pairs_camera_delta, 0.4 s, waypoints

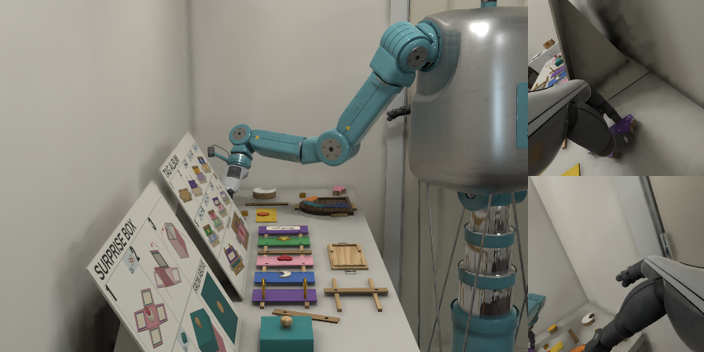R 398 -155 1986, -89 42 -19, -38 -44 81, 96, tips 15 -12 123, 21 106 124, 4 106 125. L -111 106 1827, -19 96 21, 4 -21 98, 10, tips 15 -30 124, 16 -66 125, 7 -44 66. Base. Camera 552, -2 -97 -24

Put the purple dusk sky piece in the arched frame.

R: position x=+0 y=+0 z=+0 | L: position x=+8 y=-47 z=-8 rotation rx=+0.2 ry=+7.4 rz=+1.9 grip=-10 thumb thumb_x=+1 thumb_y=-11 thumb_z=-3 index index_x=+1 index_y=+12 index_z=-3 middle middle_x=+0 middle_y=-1 middle_z=-3 | base forward=-1 left=+0 turn_left=+0.0
